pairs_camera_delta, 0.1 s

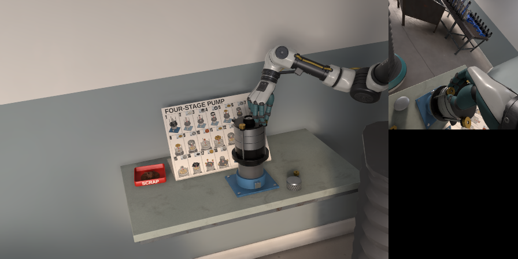R 249 -33 1433, 9 90 43, -67 38 -64, 12, tips 14 33 123, 24 61 125, 6 59 124, -9 40 63, -21 39 57. Base. Camera 880, -9 -90 -43

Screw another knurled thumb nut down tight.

position x=+0 y=+0 z=-1 rotation rx=+2.3 ry=+24.5 rz=+11.8 grip=-12 thumb thumb_x=+6 thumb_y=+33 thumb_z=-16 index index_x=-4 index_y=-17 index_z=-7 middle middle_x=-1 middle_y=-14 middle_z=-7 ring ring_x=+0 ring_y=+0 ring_z=-2 little little_x=+0 little_y=+0 little_z=-2 | base forward=+0 left=+0 turn_left=+0.0
